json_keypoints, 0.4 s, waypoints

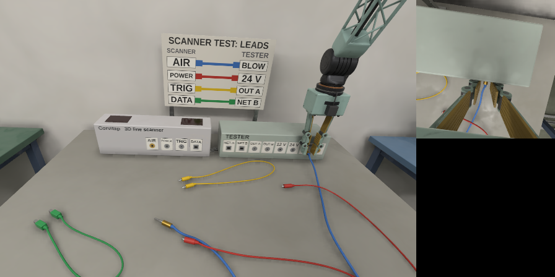R -49 -786 74, 0 1 -100, -100 0 0, 30. Camera 411 -67 507, -5 -87 -49, -100 3 5
{"arm": {"points": [-49.1, -786.6, 193.9, -24.5, -785.7, 73.8, -74.1, -785.8, 73.9]}}

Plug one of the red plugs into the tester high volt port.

{"arm": {"points": [-26.0, -728.8, 229.5, 3.2, -723.3, 109.5, -55.4, -734.5, 109.6]}}
